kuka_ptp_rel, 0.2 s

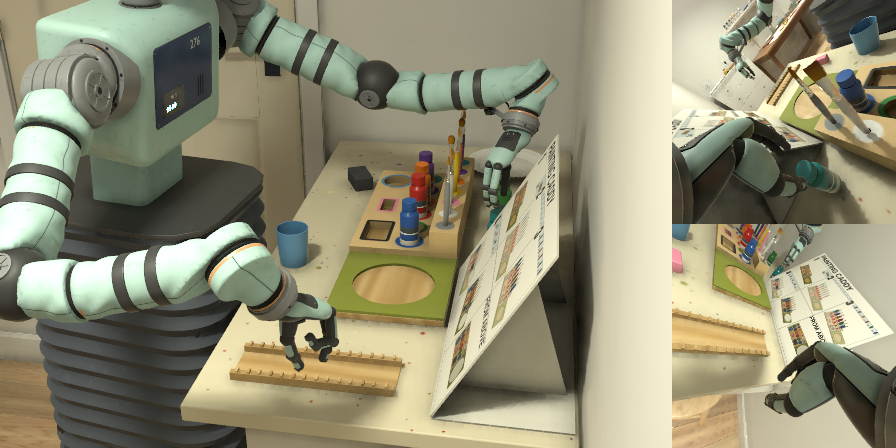R joints 15 57 -1 100 106 -87 -12, 453 -360 121, 0 0 -100, 63 77 0, 12, tips 13 22 104, 13 57 106, 5 36 62. L joints 62 20 -1 44 105 -130 -43, 582 188 129, 0 -1 -100, 20 98 -1, 38, tips 12 -14 105, 18 -65 106, 4 -65 105. Torso joints 269. Base. Camera 843 -1239 780, -33 84 -44, 94 35 -3

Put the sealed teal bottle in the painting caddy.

R: GRIP(11.5)
L: PTP_REL {A1 -0.05, A2 -0.09, A3 0.05, A4 -0.46, A5 -0.52, A6 0.51, A7 -0.75}
L: GRIP(38.4)
